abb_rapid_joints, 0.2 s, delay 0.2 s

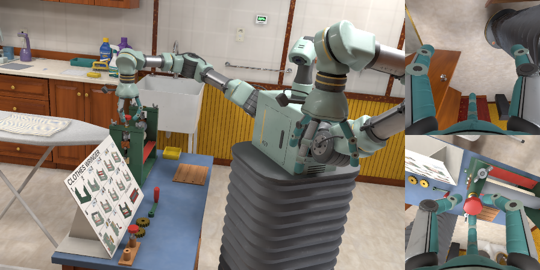R joints 121 63 -119 75 -113 115 -78, 489 -511 321, -1 2 -100, -65 -76 -1, 44, tips 0 -30 146, 26 15 146, -26 15 147. L joints 14 130 13 108 -87 125 -112, 271 408 528, 0 0 -100, 0 -100 0, 142, tips 0 82 147, 71 -41 147, -71 -41 147. Torso joints 426. Base. Camera 809 1019 840, -38 -86 -35, -93 37 9
T_ROB_R: MoveAbsJ [121.4,62.9,-118.9,75.1,-113.4,114.6,-78.2], vmax, fine, tool0;
T_ROB_R: g_MoveTo 43.8;
T_ROB_R: Set_thumb [0.0,-30.3,146.5];
T_ROB_R: Set_index [25.6,15.0,146.2];
T_ROB_R: Set_middle [-25.9,14.6,146.6];
T_ROB_L: MoveAbsJ [14.0,130.4,12.6,107.9,-86.9,125.4,-112.0], vmax, fine, tool0;
T_ROB_L: g_MoveTo 142.1;
T_ROB_L: Set_thumb [0.0,82.0,146.6];
T_ROB_L: Set_index [71.1,-41.0,146.5];
T_ROB_L: Set_middle [-71.1,-41.0,146.5];
Set_torso [425.8];
Set_base [0.0,0.0,0.0];

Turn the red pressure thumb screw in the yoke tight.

T_ROB_R: MoveAbsJ [121.4,62.8,-118.8,74.9,-113.3,114.7,-78.3], vmax, fine, tool0;
T_ROB_R: g_MoveTo 34.3;
T_ROB_R: Set_thumb [0.0,-23.3,146.5];
T_ROB_R: Set_index [20.1,11.5,146.2];
T_ROB_R: Set_middle [-21.9,12.6,146.6];
